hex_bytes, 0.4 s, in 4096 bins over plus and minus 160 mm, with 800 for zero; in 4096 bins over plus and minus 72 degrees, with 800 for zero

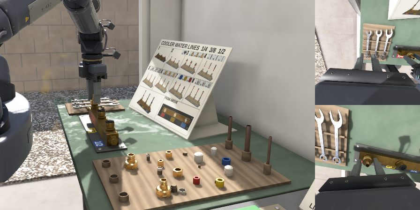R -215 272 1112, 0 100 0, 61 0 -79, 37. L -264 181 1326, 0 100 0, 35 0 -94, 24. Base. Camera 1131, 0 26 97, 100 -1 0

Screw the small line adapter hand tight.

8097FD8097FC8012BCAAD800800800800800800C8C800800800
